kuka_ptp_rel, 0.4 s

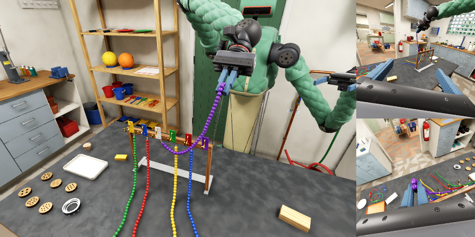R joints 127 3 -126 77 -100 52 84, 989 150 470, 80 -1 -60, -1 -100 0, 10. L joints -5 38 44 141 -93 62 -19, 530 452 393, 84 -53 -7, -54 -83 -12, 110. Torso joints 715. Camera 1451 301 656, -72 -47 -51, -54 84 -2

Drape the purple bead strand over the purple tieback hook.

R: PTP_REL {A1 -0.13, A2 -1.00, A3 -0.29, A4 -0.04, A5 -0.74, A6 0.75, A7 2.04}
R: GRIP(0.0)
